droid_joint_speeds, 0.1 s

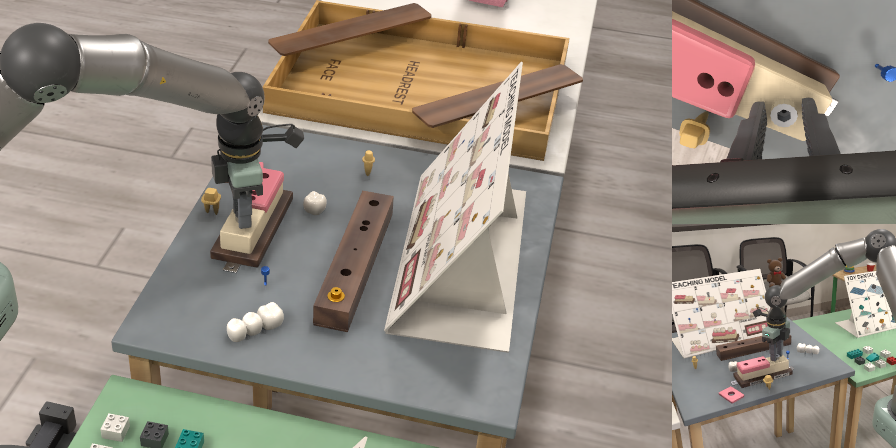R joints 98 38 54 105 -37 56 -149, 303 -421 852, 0 0 -100, -86 -51 0, 31. Torso joints 415. Base. Camera -1073 -918 1979, 76 19 -62, 26 -97 3

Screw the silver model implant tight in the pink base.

[-0.01, 0.00, -0.01, 0.00, 0.00, 0.00, 0.01, 1.00, 0.000, 0.000, 0.000, 0.00]
